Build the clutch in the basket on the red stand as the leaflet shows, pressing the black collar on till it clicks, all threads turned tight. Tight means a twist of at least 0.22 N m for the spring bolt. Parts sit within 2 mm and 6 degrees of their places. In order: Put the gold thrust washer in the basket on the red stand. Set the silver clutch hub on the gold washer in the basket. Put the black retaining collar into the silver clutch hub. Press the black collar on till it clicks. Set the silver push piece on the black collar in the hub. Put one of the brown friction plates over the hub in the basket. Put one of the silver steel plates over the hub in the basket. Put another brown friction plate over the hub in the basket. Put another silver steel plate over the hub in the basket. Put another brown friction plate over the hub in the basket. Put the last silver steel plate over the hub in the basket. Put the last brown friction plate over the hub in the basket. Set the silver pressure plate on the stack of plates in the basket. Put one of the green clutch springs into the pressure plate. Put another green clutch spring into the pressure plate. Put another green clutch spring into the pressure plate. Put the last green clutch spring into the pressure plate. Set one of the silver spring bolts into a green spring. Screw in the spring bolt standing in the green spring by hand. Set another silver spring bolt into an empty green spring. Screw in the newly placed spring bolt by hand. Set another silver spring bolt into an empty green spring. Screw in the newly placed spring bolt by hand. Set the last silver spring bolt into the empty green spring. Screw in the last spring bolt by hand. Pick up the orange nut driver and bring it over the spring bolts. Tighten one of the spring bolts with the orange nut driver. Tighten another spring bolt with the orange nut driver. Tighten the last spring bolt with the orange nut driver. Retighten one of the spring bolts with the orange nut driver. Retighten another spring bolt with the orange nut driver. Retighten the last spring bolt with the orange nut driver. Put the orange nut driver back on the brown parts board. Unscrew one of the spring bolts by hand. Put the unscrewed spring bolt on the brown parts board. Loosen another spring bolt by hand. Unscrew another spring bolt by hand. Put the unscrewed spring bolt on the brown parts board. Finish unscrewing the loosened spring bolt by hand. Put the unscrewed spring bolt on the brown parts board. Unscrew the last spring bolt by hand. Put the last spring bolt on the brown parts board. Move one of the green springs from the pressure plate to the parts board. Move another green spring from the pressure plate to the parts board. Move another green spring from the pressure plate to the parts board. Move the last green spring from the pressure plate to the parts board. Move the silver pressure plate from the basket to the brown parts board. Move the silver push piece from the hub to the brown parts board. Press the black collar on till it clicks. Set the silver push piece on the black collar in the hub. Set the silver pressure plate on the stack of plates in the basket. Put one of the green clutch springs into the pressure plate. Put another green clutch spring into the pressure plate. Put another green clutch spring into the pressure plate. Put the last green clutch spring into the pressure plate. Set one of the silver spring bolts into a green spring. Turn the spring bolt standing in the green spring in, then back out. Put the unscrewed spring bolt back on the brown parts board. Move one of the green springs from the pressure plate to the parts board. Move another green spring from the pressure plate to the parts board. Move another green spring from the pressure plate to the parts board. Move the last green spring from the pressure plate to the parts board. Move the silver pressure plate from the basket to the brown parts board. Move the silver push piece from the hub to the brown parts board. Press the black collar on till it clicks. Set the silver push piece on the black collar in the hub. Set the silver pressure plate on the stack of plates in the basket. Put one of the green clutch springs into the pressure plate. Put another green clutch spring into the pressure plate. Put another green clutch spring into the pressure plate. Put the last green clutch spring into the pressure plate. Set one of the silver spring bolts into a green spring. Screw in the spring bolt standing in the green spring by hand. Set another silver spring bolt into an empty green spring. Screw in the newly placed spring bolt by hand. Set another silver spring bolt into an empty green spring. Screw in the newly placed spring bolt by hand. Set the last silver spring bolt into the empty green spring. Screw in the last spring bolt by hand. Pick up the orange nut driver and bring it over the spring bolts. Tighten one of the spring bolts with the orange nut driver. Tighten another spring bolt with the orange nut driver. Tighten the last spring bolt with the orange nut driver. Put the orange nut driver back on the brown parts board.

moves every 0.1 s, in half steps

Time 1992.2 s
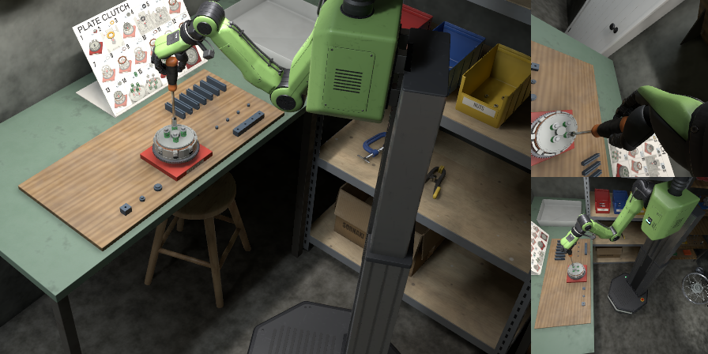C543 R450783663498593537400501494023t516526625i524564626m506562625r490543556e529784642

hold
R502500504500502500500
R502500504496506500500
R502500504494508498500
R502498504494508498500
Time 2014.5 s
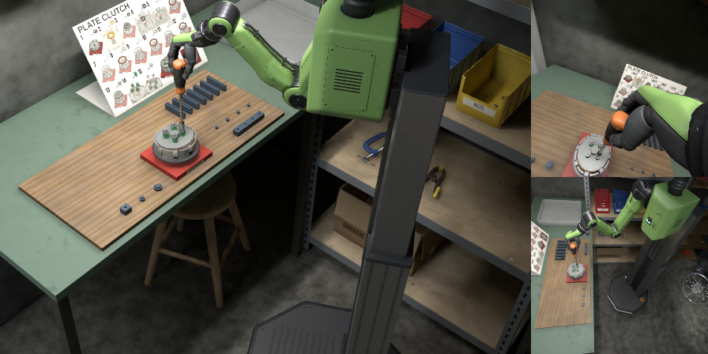C543 R457783659481597484432499573023t515526625i524564625m506563625r490543556e537785647

hold
R502504500
hold
hold
hold
Rt504528490i498484495m500490497
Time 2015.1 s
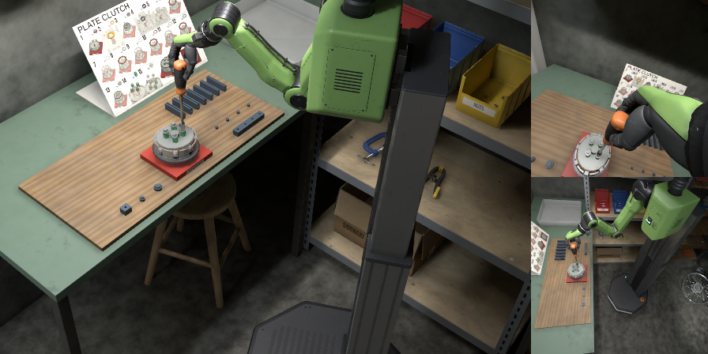C543 R457783659481597484432499573023t515526625i524564625m506563625r490543556e538786647

Rt505538483i497478492m500485494
R498500500502496498500t505539482
R498500500504494496500t506539483i496476491m499483493
R498498498504492494500m498483492
R498498498506490494500m498482492
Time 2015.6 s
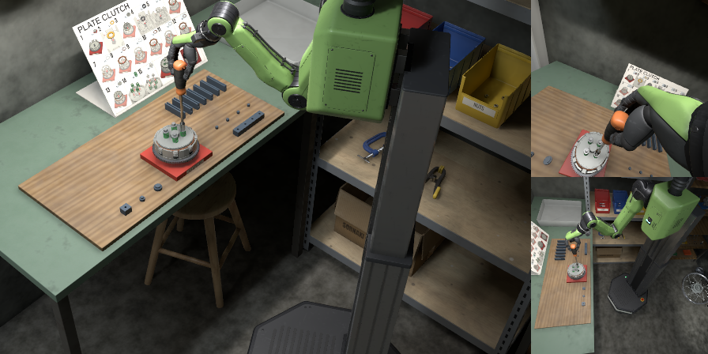C543 R457783659485598486429500570021t515527624i528563626m506563625r490543556e537785647

R498498498506488494500
R498498498506488494500
R500498498506488494500t505540482i492477490m501486493
R500498498506488494500
R500498496506488496500
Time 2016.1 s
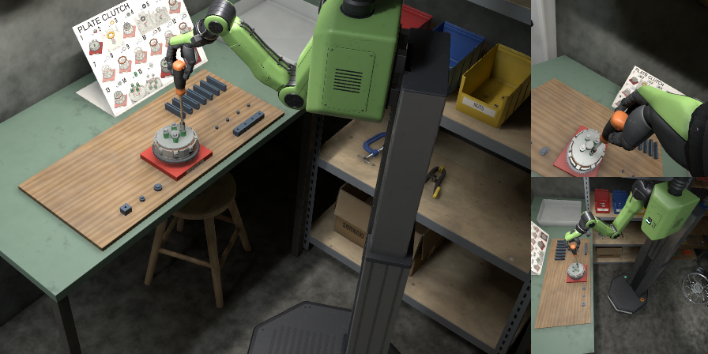C543 R457783659492599490422500563021t518527625i527564626m507561625r490543556e535785646

R500498496506488496500
R500498496506488496500
R498500496506488494500
R498500498506486494500
R500498498508486496500
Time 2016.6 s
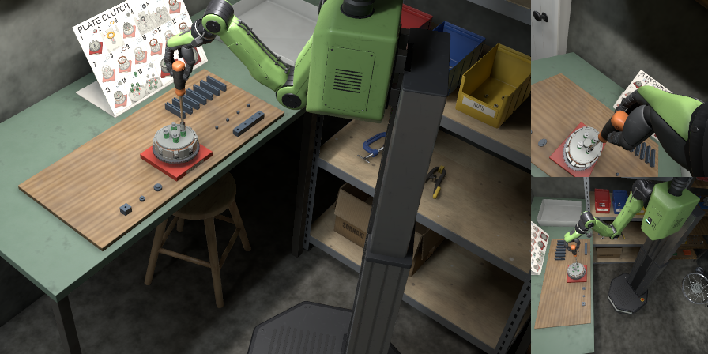C543 R456783659497600495416500554021t520527625i526564626m507561625r490543556e533784645

R502498498508486496500
R502500498506488496500t500540482i494475490m499487494
R500500498506488496500
R500500498506488496500
R500500498508486496500t498540482
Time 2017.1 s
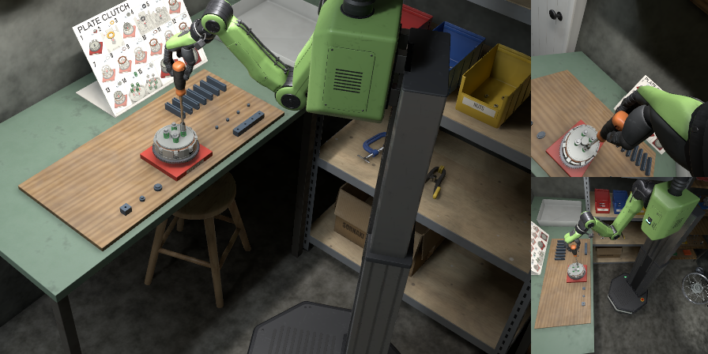C543 R456783659500600501411499546021t521527625i525565626m507560625r490543556e532784645

R502500498508486496500
R502500498508486496500
R502500498508486496500t496540482m499489494
R500500498508486496500
R500500498508486496500
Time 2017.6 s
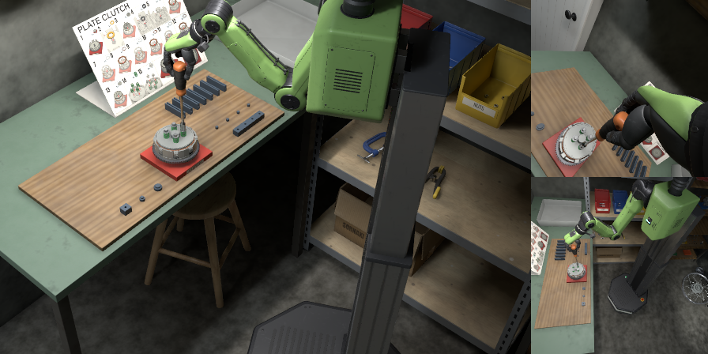C543 R456783659502600508407499536020t522527625i524565626m506559625r490543556e532784644

R500500498508486496500t494540481i496475490
R502500496506486496500
R502500496506488496500t492540482
R502500498506490496500
R500500500504494498500t497538482m499485493
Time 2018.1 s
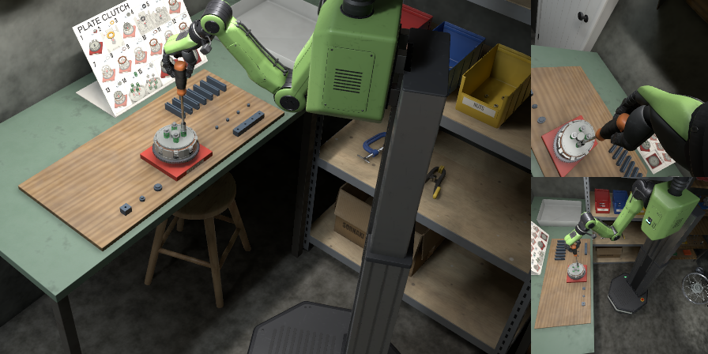C543 R456783658503599513404499527021t512527624i524564625m506563626r490543556e532785643

hold
Rt504538483i496478492m499483492
hold
Rt507539483
hold
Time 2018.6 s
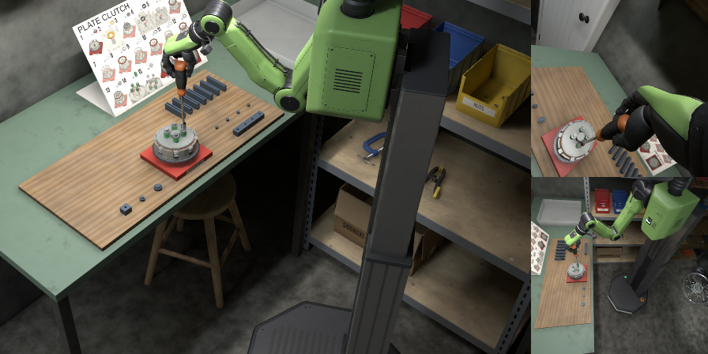C543 R456783658503599513404499526021t510527624i524563625m505563626r490543556e532785643

hold
Rt507534487i497481493m501486494
R502498502502498498500t506530489i497483494m501488494
R502498502504496498500t506527491i497485495m501489496
R502500502506492498500t505525492i497486495m500491496
R502500502508488496500t504524493i497487496m500492497
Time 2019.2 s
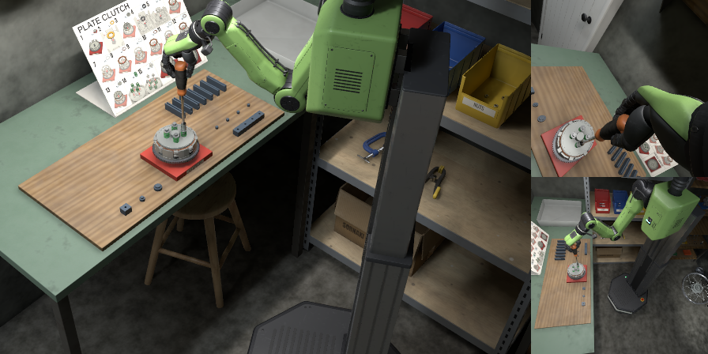C543 R456783658503599515403499523022t512526625i524563625m507562626r490543556e532785642

R502500500510486495500t504523493m500493497
R502500500510486497500t504522493i498488496
R502500500510486497500m499494497
R502500500508488498500t502521494m499494498
R500500500506490498500
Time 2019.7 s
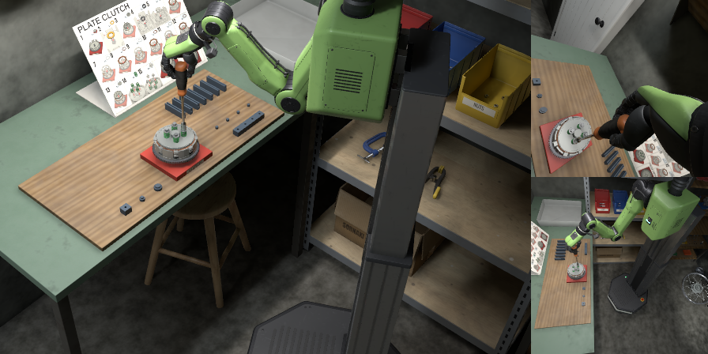C543 R457783658502597523401500512022t515526625i525564625m506562625r490543556e532785641

R500500502502496500500
R500500502498502500500
R502500504496506500500
R502498504496506498500t502520494
R502496504498504498500
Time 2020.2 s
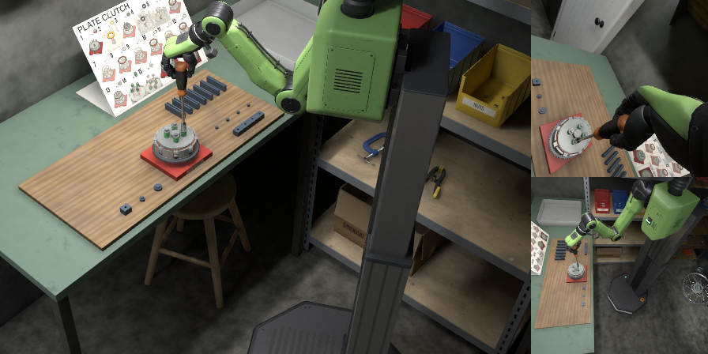C543 R457783658502598522401500513022t514525625i525563625m506562626r490543556e532785641

R500492502
R500490502
R502488502
R502488502
R502490502
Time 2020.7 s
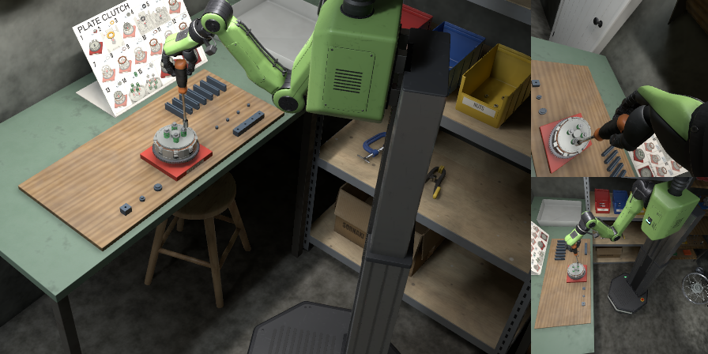C543 R457781658503598522401500514022t514526625i525564625m506562626r490543556e530784642

R500492502
Rt504520494
hold
R500500500
hold
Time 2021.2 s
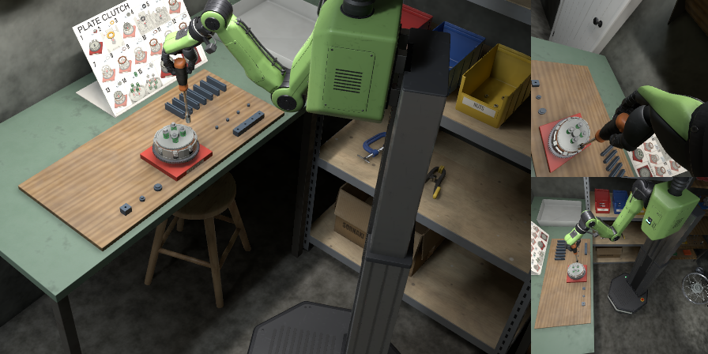C543 R457780658503598522401500514022t515526624i525564625m506562626r490543556e530784642

hold
R498498500498504502500
R494496500496506502500
R488496499492510504500
R484494499490514507500
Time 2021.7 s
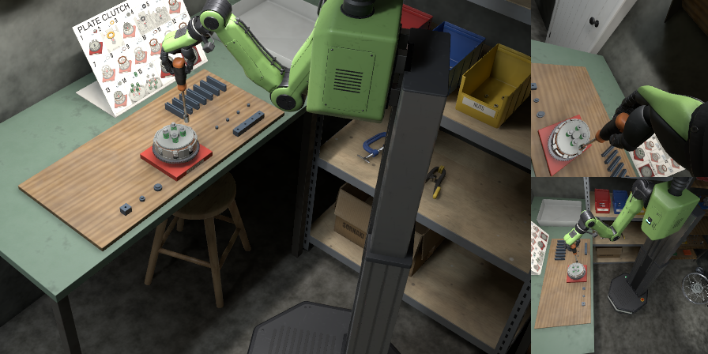C543 R455780658502598519402499518022t515526624i525564625m506562626r490543556e529784642

R482496499488516507500
R482496501488514505500
R482498501490514505500
R482500501490514505500
R486502499490512505500
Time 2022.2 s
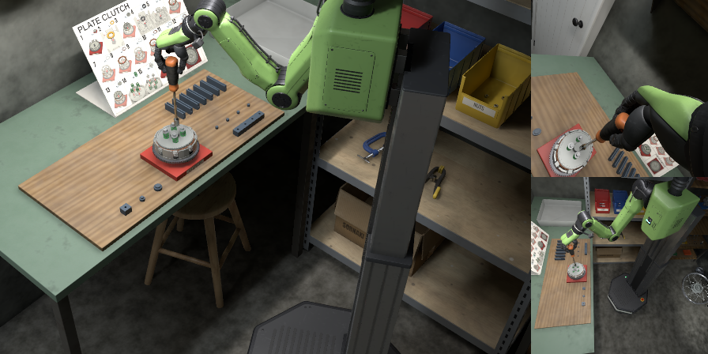C543 R451779658500600509405497531022t515526624i525564625m506562626r490543556e526782643

R490502499494508502500t504520495i497487496m500494497
R496500500496504502500
R498498500
hold
hold
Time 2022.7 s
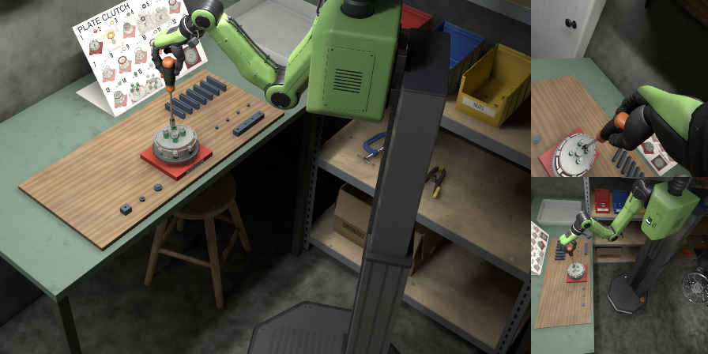C543 R449780658498600506406496535022t516526625i524564626m506562625r490543556e526782643

hold
R502506502498504500500
R504514502496506498500
R504524502
R502530502
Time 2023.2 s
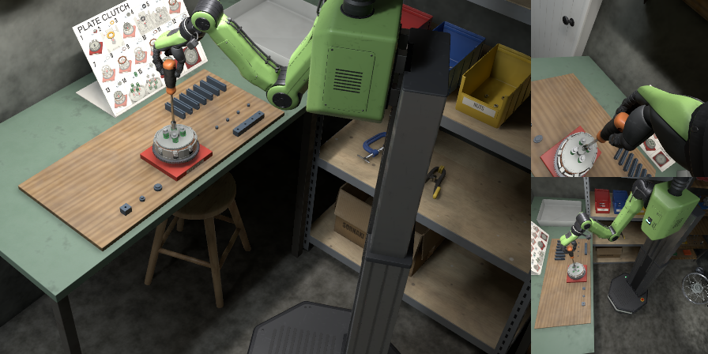C543 R450782658499600504407498537022t516526625i524564626m506562625r490543556e527783643

R500526500
R500516500
hold
hold
hold
